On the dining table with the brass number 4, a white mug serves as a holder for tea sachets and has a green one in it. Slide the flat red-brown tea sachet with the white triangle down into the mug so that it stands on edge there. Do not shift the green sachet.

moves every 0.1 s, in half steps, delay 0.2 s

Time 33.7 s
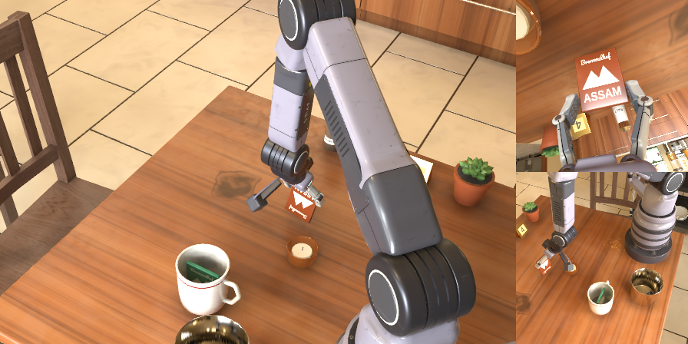C541 R527722488530577556416494554057

R499516504503498496500
R500510502
hold
hold
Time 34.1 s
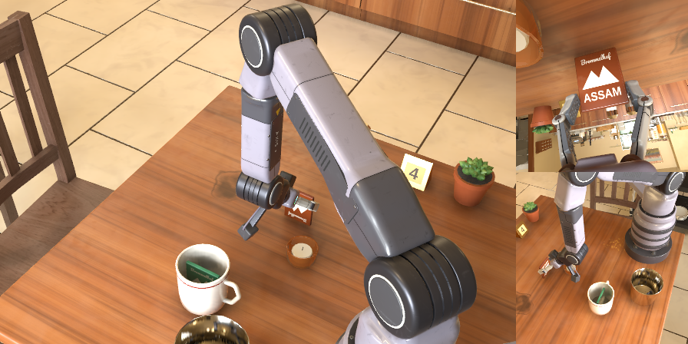C541 R526725488536571561414499551057

R500502500
hold
R500502500500500500515
hold
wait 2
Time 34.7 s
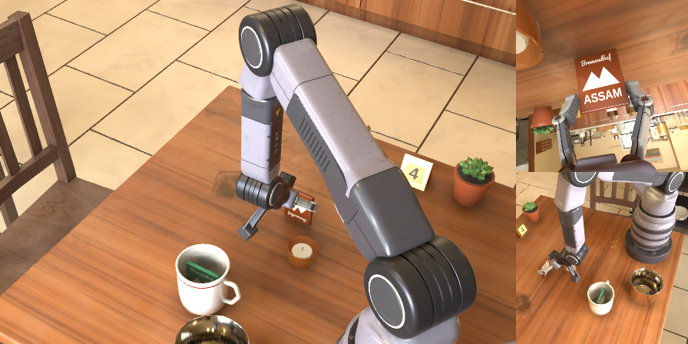C541 R526726488536571561414499551061

hold
R500492498
R498480496498498500500
R498468498488484503500
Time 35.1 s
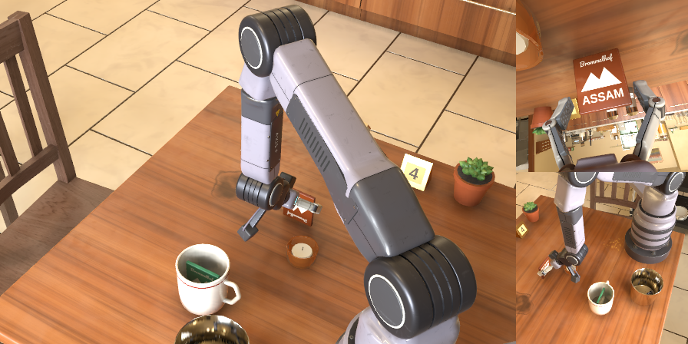C541 R526726488536571561414499551072

R500458502473466507500
R502462504459446509500
R503472506453432508500
R503482508452424504500
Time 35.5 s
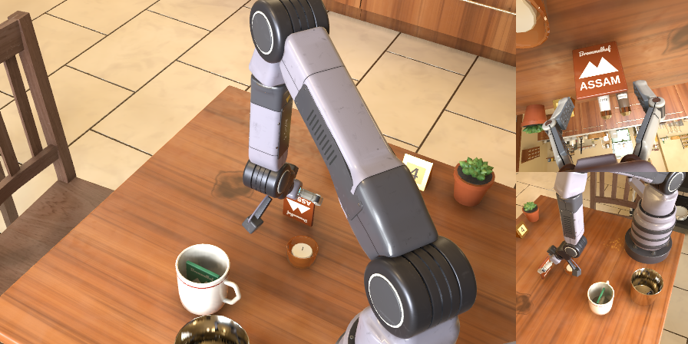C541 R526718488523579557407502536072

R503488508458420499500
R502496504468432498500
R500500502480450498500
R498502502486464498500
